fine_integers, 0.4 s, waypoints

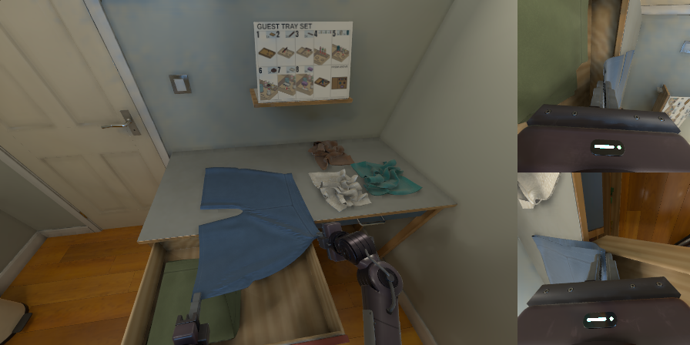R 445 -233 834, 55 11 -83, -81 -16 -56, 8. L 252 182 832, 91 14 -40, 40 6 92, 3. Base. Head 0 43. Camera 134 0 1456, 73 0 -68, 0 -100 0
44547,-23293,83445,-20302,16756,-5202,824,25174,18227,83234,14084,16396,10700,252,0,0,0,11,7500

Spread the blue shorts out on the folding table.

43781,-23875,83499,-20227,16700,-5327,400,24332,17597,83339,14098,16448,10668,73,-3,-2,0,4,7500
